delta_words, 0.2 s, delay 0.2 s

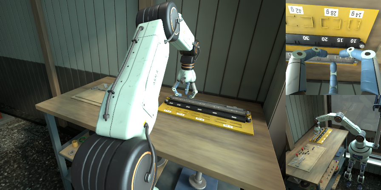R 224 346 784, 3 100 2, -57 0 82, 34, tips 0 -25 133, 21 12 133, -21 13 133. Base. Camera 414, 0 40 92, 100 0 0

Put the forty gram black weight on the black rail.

R left 104 away 28 tipnear 1 ccw 1 tipleft 1 close 1t500501500i500500500m501500500
